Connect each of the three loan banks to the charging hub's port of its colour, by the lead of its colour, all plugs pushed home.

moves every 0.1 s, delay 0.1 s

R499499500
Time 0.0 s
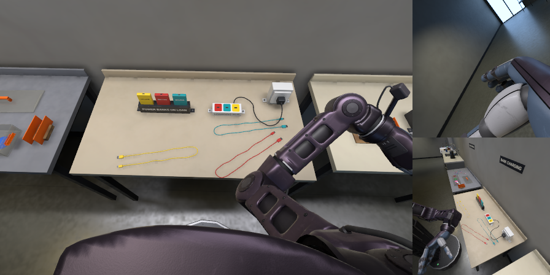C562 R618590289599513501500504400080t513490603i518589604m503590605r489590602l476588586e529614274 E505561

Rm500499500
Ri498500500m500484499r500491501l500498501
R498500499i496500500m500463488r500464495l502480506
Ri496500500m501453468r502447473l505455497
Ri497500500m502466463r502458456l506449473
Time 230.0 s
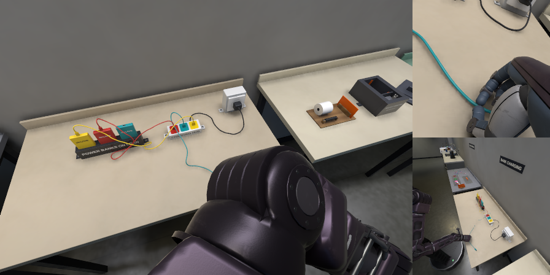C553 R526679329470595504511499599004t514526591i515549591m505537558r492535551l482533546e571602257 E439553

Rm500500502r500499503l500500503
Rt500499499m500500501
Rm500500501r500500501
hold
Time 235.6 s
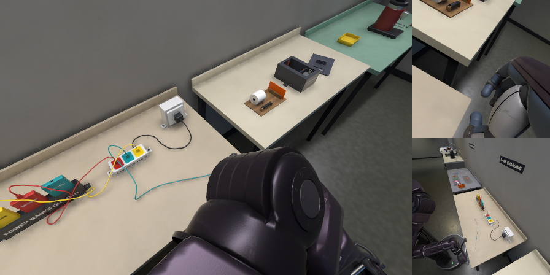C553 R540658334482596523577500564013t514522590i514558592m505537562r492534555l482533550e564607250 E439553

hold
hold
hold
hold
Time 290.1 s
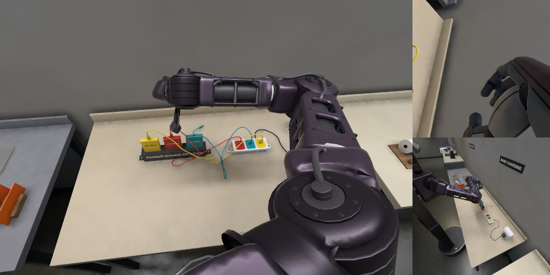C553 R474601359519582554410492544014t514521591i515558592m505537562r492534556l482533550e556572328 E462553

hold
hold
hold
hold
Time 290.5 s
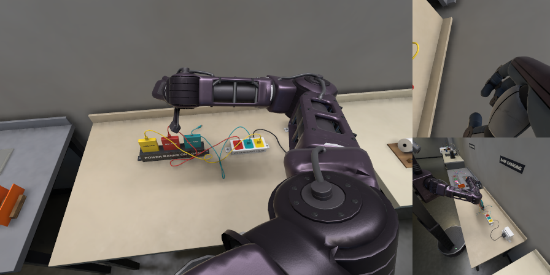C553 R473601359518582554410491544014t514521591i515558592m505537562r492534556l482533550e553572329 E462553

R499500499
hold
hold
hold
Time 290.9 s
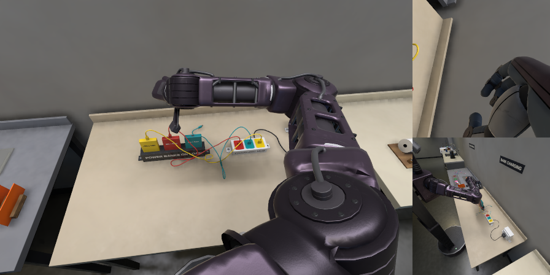C553 R474601359518582554410491544014t514521591i515558592m505537562r492534556l482533550e553572328 E462553

hold
R499503499e501503500
R499510499e501510500
R500518499e501518500
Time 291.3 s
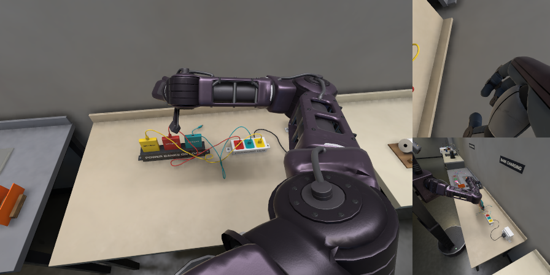C553 R474601359518582554410491544014t514521591i515558592m505537562r492534556l482533550e553572329 E462553

R500524499e501524499
R500528499e501526499
R499526499e501525499
R499523499e501522500
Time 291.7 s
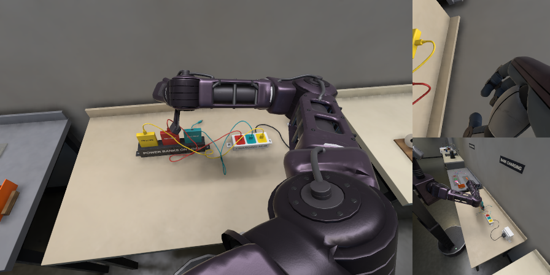C553 R474602359518582554410491544014t514521591i515558592m505537562r492534556l482533550e553572328 E462553

R499522499e501522500
R500522499e501522500
R500517499e501521500
R499509498e500514501
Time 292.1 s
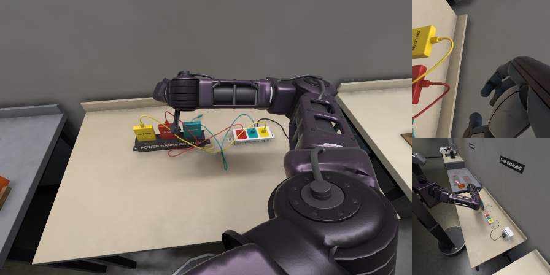C553 R474602359518582554410491544014t514521591i515558592m505537562r492534556l482533550e553572328 E462553

hold
hold
R500500499
hold
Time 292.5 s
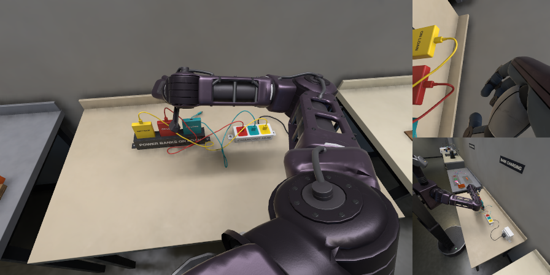C553 R473600359518582554410491544014t514521591i515558592m505537562r492534556l482533550e553572329 E462553

hold
R501501504499503500500
R502502509499507500500
R504503518498513501500e494496503
R506505526497518501500e491490506
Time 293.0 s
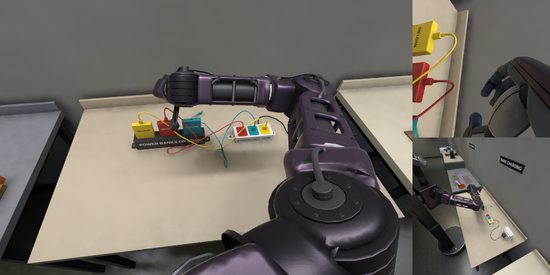C553 R474601361521583552412492548014t514521591i515558592m505537562r492534556l482533550e552572329 E462553

R508506532496521502500e489482508
R509506533496522502500e487478509
R509505534496523502500e484477509
R509506534496523501500e480482508
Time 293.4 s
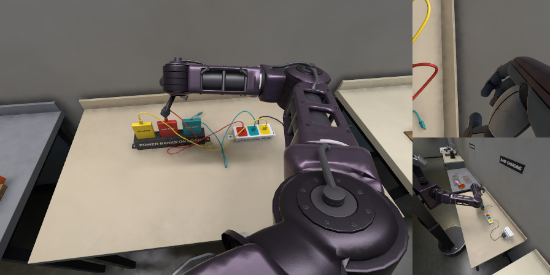C553 R478604375533586538432493573014t514521591i515558592m505537562r492534556l482533550e546564333 E462553

R509506534496522501500e480488506
R509508532496521502500e478494505
R509514529497518502500e479496504
R509522524498514501500e481496503
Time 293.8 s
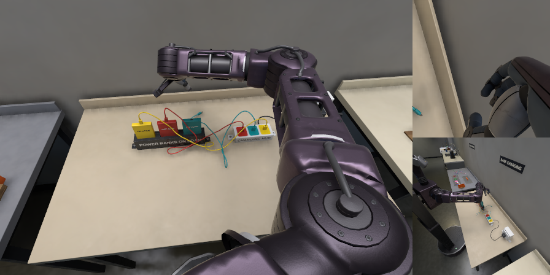C553 R483608388541589521459498591014t514521591i515558592m505537562r492534556l482533550e537560335 E462553

R509530520499510500500e484502501
R509536516499506500500e486511500
R509539514499504501500
R508539511500503501500
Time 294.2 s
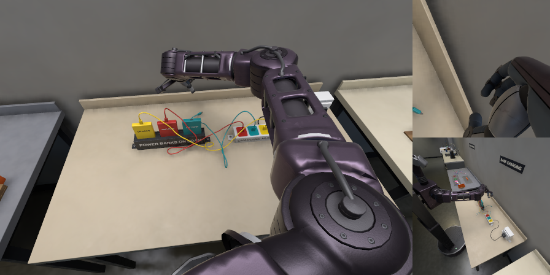C553 R486619396543589513471500596014t514521591i515558592m505537562r492534556l482533550e532562335 E462553

R506537507500503500500
R503533502
R501529498
R501526496
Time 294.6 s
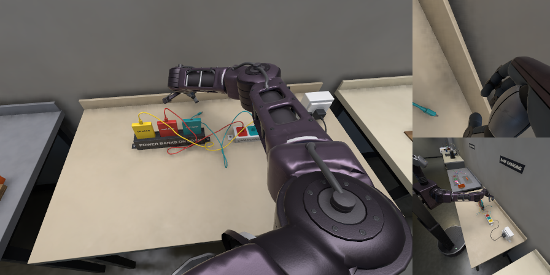C553 R489634399543590511475501597014t514521591i515558592m505537562r492534556l482533550e527570334 E462553

R500519496
R500512497
R499505498
hold
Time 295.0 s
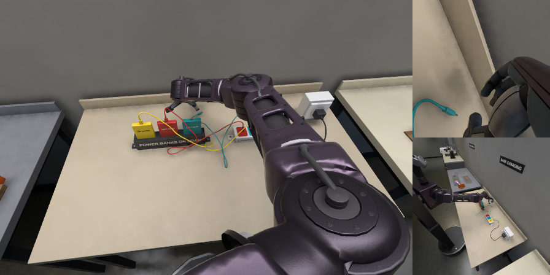C553 R489643399543590511475500597014t514521591i515558592m505537562r492534556l482533550e525575332 E462553

hold
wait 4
R501498499
hold
hold
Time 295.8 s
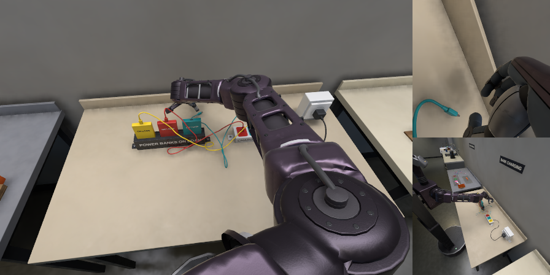C553 R489643399543590511474500597014t514521591i515558592m505537562r492534556l482533550e525575332 E462553

hold
R500503499
R501508499501502499500
R504515499501503497500
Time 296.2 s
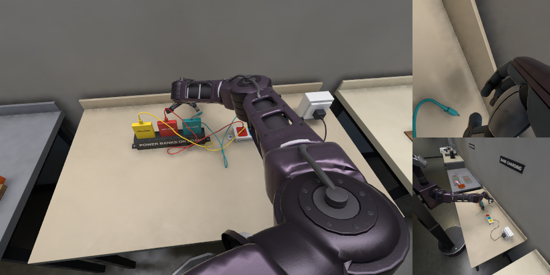C553 R489644399543590511475500597014t514521591i515558592m505537562r492534556l482533550e524575332 E462553

R506521500501504495500
R505522500502504495500
R504521500502503496500
R502516500501502497500
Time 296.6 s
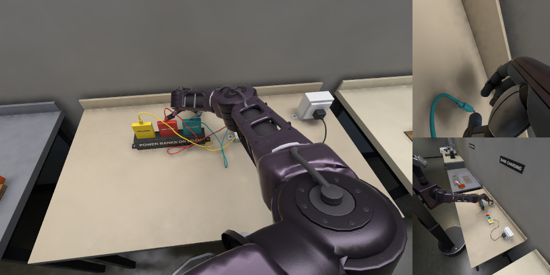C553 R492653399549586510480500598014t514521591i515558592m505537562r492534556l482533550e516582329 E462553

R501512499
R500507498
R500504498
R500501499
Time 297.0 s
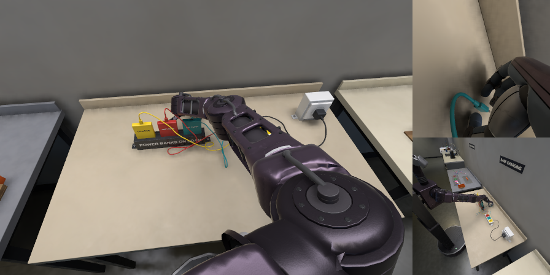C553 R492657399551586510481500598014t514521591i515558592m505537562r492534556l482533550e512585327 E462553

hold
R500500499
Ri499500500
Rt500501500
Rt500505500i500495500
R501500499t501505500
hold
